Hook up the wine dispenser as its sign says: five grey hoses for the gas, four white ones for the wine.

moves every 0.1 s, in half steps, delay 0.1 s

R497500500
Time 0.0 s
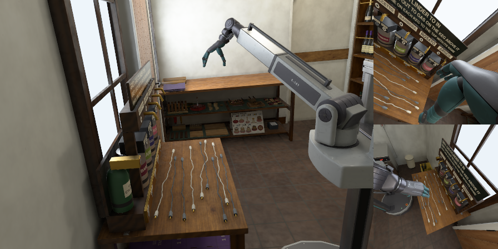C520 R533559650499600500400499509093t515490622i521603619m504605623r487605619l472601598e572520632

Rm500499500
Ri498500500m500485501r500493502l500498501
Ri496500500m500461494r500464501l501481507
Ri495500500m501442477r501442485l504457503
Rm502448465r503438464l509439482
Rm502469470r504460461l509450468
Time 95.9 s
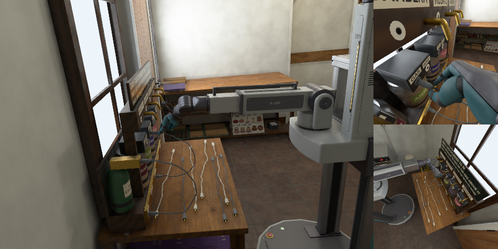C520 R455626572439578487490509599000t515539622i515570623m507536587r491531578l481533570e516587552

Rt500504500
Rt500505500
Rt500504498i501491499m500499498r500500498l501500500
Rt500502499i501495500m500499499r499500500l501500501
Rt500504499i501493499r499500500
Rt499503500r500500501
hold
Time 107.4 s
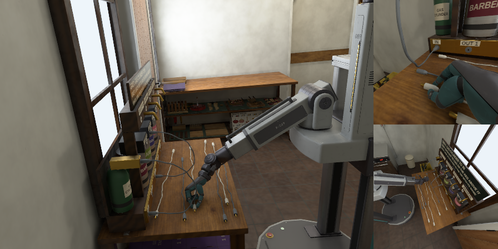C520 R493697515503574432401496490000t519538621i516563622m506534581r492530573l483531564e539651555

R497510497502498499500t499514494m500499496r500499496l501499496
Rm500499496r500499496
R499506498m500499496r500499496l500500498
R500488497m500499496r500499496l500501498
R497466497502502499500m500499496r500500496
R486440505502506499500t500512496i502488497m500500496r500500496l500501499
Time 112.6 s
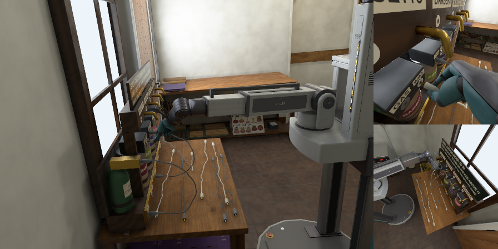C520 R453625544446583485488510599000t519538622i516564622m507532570r492529564l483531556e511584530

R490500504
hold
hold
R497500500t502510496i501490498
Rt502509497i501492499
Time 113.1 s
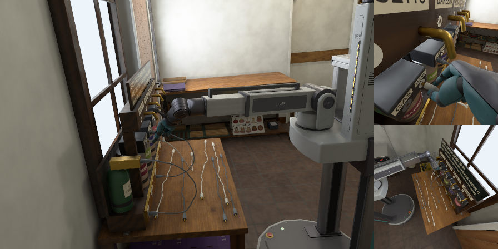C520 R452625545446583485488510599000t518538622i516564622m507532570r492529564l483531556e510584530

Ri501491498
Rt502509496i501490498
R497500503t502516493i502483495m500500501l501500502
Rt503524488i504475492
Rt504527486i506471490
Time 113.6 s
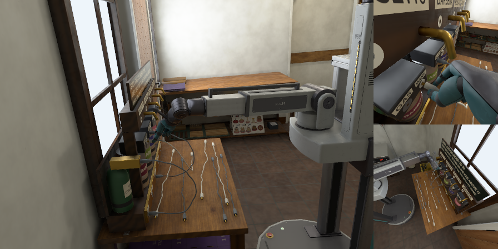C520 R452625545446583485488510599000t519538622i516563622m507532570r492529564l483531556e510584530

Rt504530483i506468487l500500501
R494502502t504532482i507466486m500500499
R489502502t504532481
R486502499
R482502497
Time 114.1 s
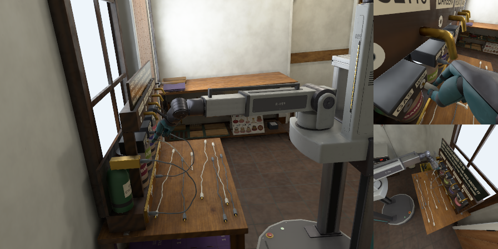C520 R451625544446583485488510599000t520539622i516563622m507532570r492529564l483530557e509584530

R482504497
R480502496
R475504493498500501500
R472504490t502532481
R475506490
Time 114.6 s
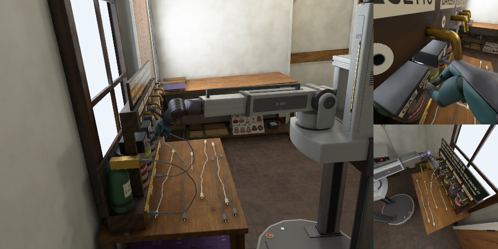C520 R449625544446583486489510599000t517541621i515564622m507532570r492529564l483530557e506584529

hold
hold
R487506498500498500500t505527485i506466488
R493506501t502513494i502484496r500500499
R495504504500498500500t500500499i500501500r500500501l501500500
R498504507500500500500t500499500r499500500l500500499
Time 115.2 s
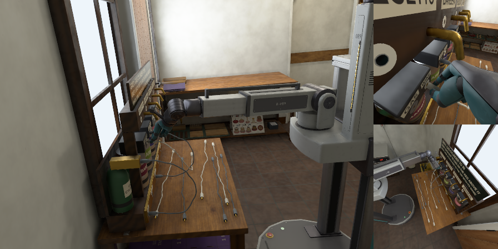C520 R449625544445583486490510599000t515541621i515566623m507532570r492529564l483530557e506584529

R500504506i500501500r500500499l499500500
R504502505t501500500r500500499l500500501
R514504501504500505500t500499499i500502500l500500501
R523506502509500508500t499494500i499505500m500500503r500500502l501500502
R528506502512500511500t499487500i500506500r499501505l501500505
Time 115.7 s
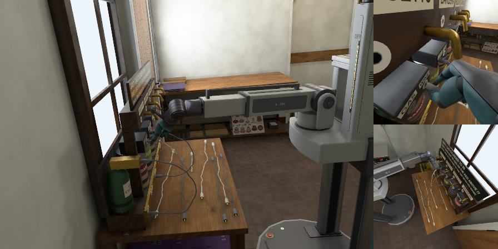C520 R450625544444582487490508599000t516538621i515568623m507532570r492529564l482530557e508585529

R527504500511502509500t500487501i500504500m500502510r499501506l500501509
R517502501505502506500t500492501i500501500m500501507l500501506
Rt500498501i500498500m500501508r500500506l500500506
Ri500497500m499501506r500500505l500501507
Ri500496500r500500505
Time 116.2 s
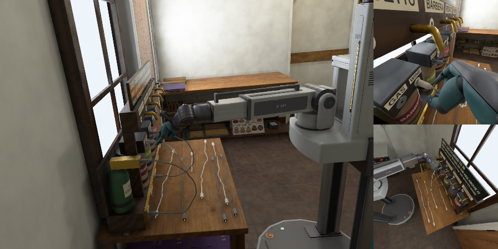C520 R455626544438579494490501600013t515525622i515573623m507533579r492530572l482531564e516589527

Rr500501503l500502504
R497502500m500501503r500501502
R497504500t500502500m500502503
Rt500505500i500497500
Ri500496500
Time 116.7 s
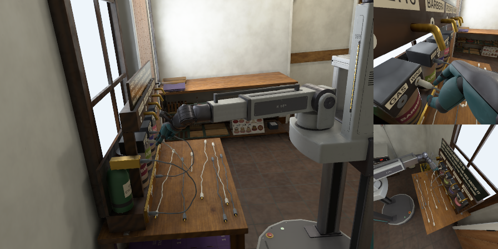C520 R455627544439579494490501600011t515526622i515569623m506535585r492531578l481532570e516589527

R497500503t500505500
Rt500504500i500496500
R498500501t500504500i501495499
Rt500504500i501495499
Rt500504500
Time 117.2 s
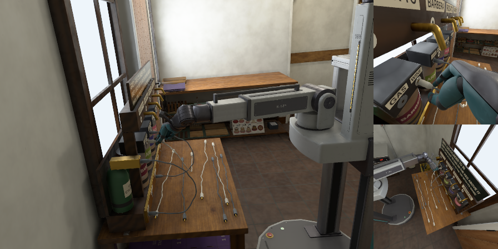C520 R455627544439579494490501600001t515533622i516563622m506536587r492531578l481532570e515589527

Rt500504500i499506501
Rt500504500i499507501
Rt500504500i499507501
Rt500504500
Rt500505500
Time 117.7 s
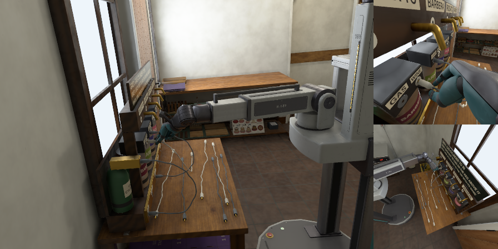C520 R455627544439579494490501600000t515538622i515568623m506536587r492531578l481532570e515589526

hold
Rt500504498i501493499m500499498r500500498l501500499
Rt499502499i500497500m500499500r499500500l501500501
Rt499503499i500495499
Rt499503500r500500501l500500501
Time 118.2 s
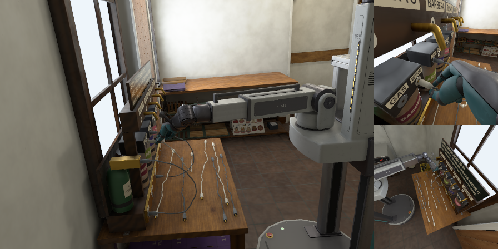C520 R455627544439579494490501600000t516541622i516565623m506537586r492531577l482532570e515589526

Ri500498500
Ri500501500
hold
Ri500499500
Ri501496499
Ri501495499
hold
Rt500505497i500499500m500499499r500500498l501500499
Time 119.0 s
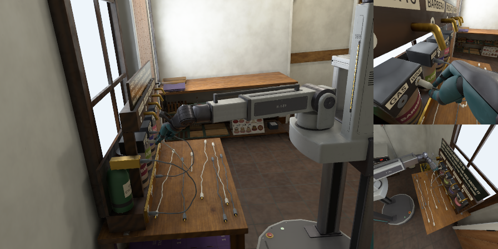C520 R455627544439579494490501600000t515540623i516561622m506537587r492531579l481532571e515589527

Rt500506497m500498496r500499496l501500497
Rl502499496
Rt501513495i502490498m500498496r500499496l501499496
Rt501515494i502488497m501498496r500499496l502499496
Ri502488497m501498496r500499496l501500496
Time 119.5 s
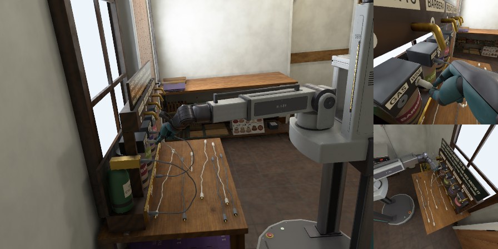C520 R455627544439579494490501600000t516542622i516561622m506536585r492530575l483531567e515589526

Rt501515495m500498496r500499496l502500496
Rm500498496r500499496l501500496
Rt501515494i502488496m500498496r500499496l501500496
Rt501517493i502486496m500499496r500499496
Rt502521491i503481494r500499496l500500497
R495498504t502523488i503478492m501499496r500500496
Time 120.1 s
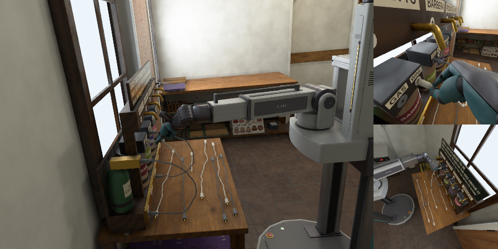C520 R455627544439579494490501600000t516544622i517560622m506536582r492529569l484531559e515589526

R491496505t503526486i504476490m501499496
R484496503t503528484i503473488m501499496r500500497
R476500500t503529483i502472487m500499496r500500497
R475502498t505528484i505472488m500499496
R472504498501498502500
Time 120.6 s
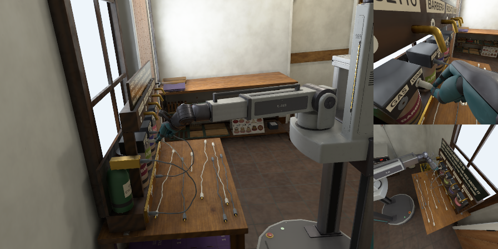C520 R454626544439579494491501600000t514546621i516559622m506537579r492528565l483531557e514589527

R476504500
R480502499
hold
hold
R487504501t507523487i505474489m501499499r499501500l500500502
R491504502500500500500t504506496i502488497m501498502r499500503
